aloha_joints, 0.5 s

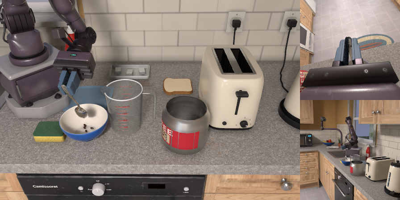R joints 12 31 38 142 -103 83 -17, 325 -35 220, 56 -74 -38, -79 -61 1, 12. Camera 901 -284 603, -59 56 -59, 69 72 -1
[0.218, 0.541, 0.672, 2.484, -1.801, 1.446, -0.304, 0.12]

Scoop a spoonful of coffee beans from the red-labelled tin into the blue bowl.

[0.561, 0.233, 0.800, 2.314, -1.333, 0.691, -1.143, 0.00]
